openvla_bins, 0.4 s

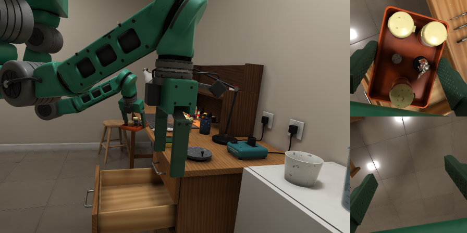R -14 71 405, -8 98 19, 30 21 -93, 104. L -201 38 1122, 6 82 57, 94 14 -30, 89. Base. Camera 1101, 8 -98 -19

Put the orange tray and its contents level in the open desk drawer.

128 128 128 128 128 128 255 128 128 128 128 128 128 211 115 96 128
